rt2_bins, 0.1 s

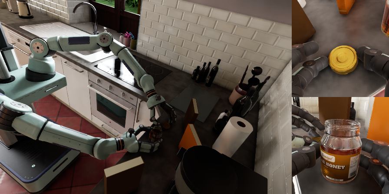R 930 159 858, 62 79 -5, 79 -62 0, 55, tips 0 -40 176, 15 38 178, -15 38 178. L 940 292 846, 77 -36 -53, -51 -85 -17, 55, tips 0 39 178, 15 -45 178, -15 -32 180. Camera 1058 -383 1508, -30 74 -60, 87 47 15

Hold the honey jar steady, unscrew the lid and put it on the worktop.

0 128 128 128 128 128 128 187 128 124 130 128 131 129 128 130 129 128 128 128 128 128 128 189 128 128 128 128 128 128 128 126 129
